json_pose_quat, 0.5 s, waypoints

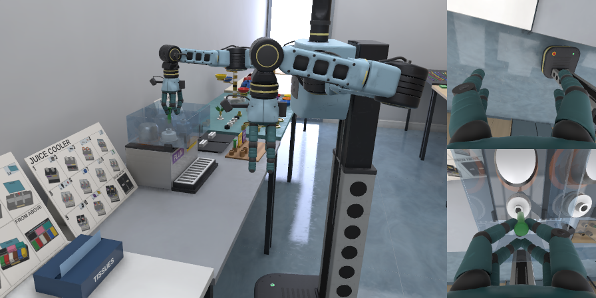R 571 -140 304, -2 -1 -100, -22 -98 1, 8, tips 19 -12 130, 19 12 131, -19 4 128, -19 -7 128. L 236 529 377, 0 0 -100, 0 -100 0, 112, tips 19 66 131, 19 -66 131, -19 -66 131, -19 66 131. Base. Camera 259 1354 677, 7 -94 -33, -100 -8 2
{"right": {"position": [0.571, -0.140, 0.304], "rotation": [0.006, 0.994, -0.110, -0.009], "gripper": 0.008, "thumb": [0.019, -0.012, 0.130], "index": [0.019, 0.012, 0.131], "middle": [-0.019, 0.004, 0.128], "ring": [-0.019, -0.007, 0.128]}, "left": {"position": [0.236, 0.529, 0.377], "rotation": [0.000, 1.000, 0.000, -0.001], "gripper": 0.112, "thumb": [0.019, 0.066, 0.131], "index": [0.019, -0.066, 0.131], "middle": [-0.019, -0.066, 0.131], "ring": [-0.019, 0.066, 0.131]}, "base": [0.000, 0.000, 0.000]}

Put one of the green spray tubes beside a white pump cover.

{"right": {"position": [0.575, -0.136, 0.288], "rotation": [0.003, 0.995, -0.103, -0.003], "gripper": 0.000, "thumb": [0.019, 0.001, 0.124], "index": [0.019, -0.010, 0.120], "middle": [-0.019, -0.010, 0.120], "ring": [-0.019, 0.008, 0.120]}, "left": {"position": [0.236, 0.528, 0.377]}, "base": [0.000, 0.000, -0.001]}
